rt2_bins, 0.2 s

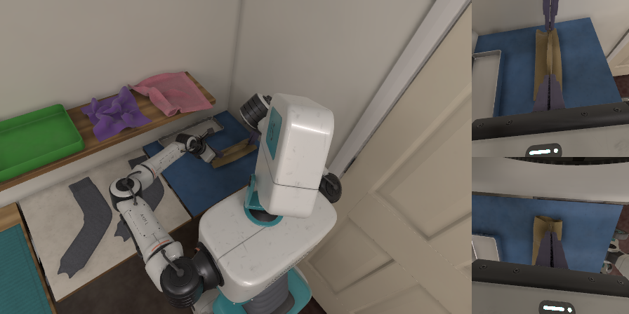R 492 -365 57, 15 3 -99, -99 4 -15, 2. L 499 -187 60, 4 -68 -74, -100 -5 -1, 2. Base. Camera -114 309 1020, 45 -44 -77, -58 -80 12

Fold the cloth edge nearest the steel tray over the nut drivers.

0 104 129 120 130 131 128 248 104 128 120 130 128 124 250 128 128 128
